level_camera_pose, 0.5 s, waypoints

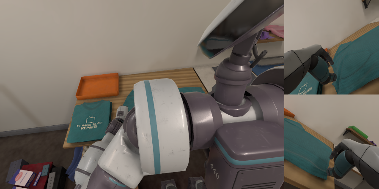R 447 797 591, -4 91 41, -9 -42 90, 36, tips 21 30 153, 30 86 154, 6 86 154. L -155 770 564, -2 93 36, 8 36 -93, 36, tips 21 -30 153, 30 -86 155, 6 -86 154. Base. Camera 1660, -5 71 71, 100 6 0
R612699398496591541491458590036t500500500i500500500m500500500 L461692391498593536508536407036t500500500i500500500m500500500 B500500500

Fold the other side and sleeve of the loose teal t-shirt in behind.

R609696445498598520491480597036 L469691439498598519507519402036
